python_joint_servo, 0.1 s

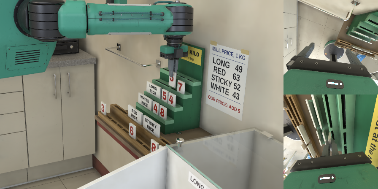R joints 90 28 -101 78 -88 79 -30, 686 -149 231, 0 0 -100, 99 -17 0, 7. L joints 93 38 -79 91 -88 102 -127, 636 202 400, 0 0 -100, 0 -100 0, 110. Torso joints 752. Base. Camera -446 -1345 675, 60 74 -31, 78 -62 2
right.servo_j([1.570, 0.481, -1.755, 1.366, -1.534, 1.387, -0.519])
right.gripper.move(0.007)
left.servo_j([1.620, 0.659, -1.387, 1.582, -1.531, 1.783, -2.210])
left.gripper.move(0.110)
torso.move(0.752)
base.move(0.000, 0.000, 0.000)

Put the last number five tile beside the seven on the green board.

right.servo_j([1.568, 0.477, -1.754, 1.356, -1.533, 1.386, -0.524])
right.gripper.move(0.006)
